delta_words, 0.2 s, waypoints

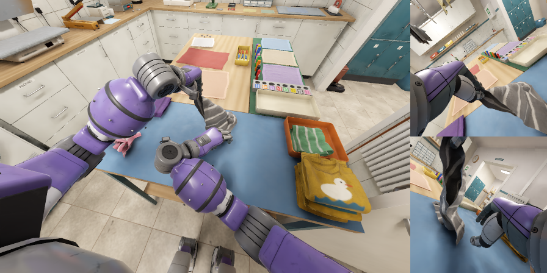R 54 435 297, 47 82 32, 68 -57 46, 39, tips 15 20 124, 21 74 125, 4 74 125, -13 75 121. L -28 304 421, 13 94 32, -35 35 -87, 0, tips 15 -40 125, 22 -53 127, 4 -51 125, -13 -47 122. Base. Camera 502, 0 80 60, 100 0 0

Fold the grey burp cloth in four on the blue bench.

R left 12 down 7 away 7 tipaway 1 tipright 1 open 1t500500500i500499500m500500500r500500500 Lt502478490i497517493m501506497r500500500 B500500500
